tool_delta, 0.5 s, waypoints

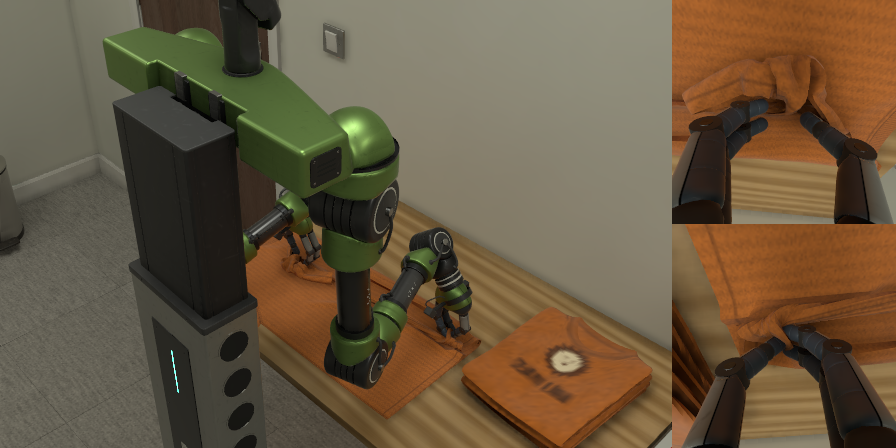R 268 1302 1405, 5 100 8, -69 -2 73, 0, tips 0 -6 146, 12 6 147, -12 5 147. L -88 1292 1691, 11 99 4, -68 4 73, 34, tips 0 26 146, 12 -25 147, -12 -25 147. Base. Camera 2109, 0 58 82, 100 0 0

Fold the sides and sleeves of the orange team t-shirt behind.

R500500500500500500501t500528482i500475487m500476487 L510504486500500500502t500501500i500499500m500499500 B500500500
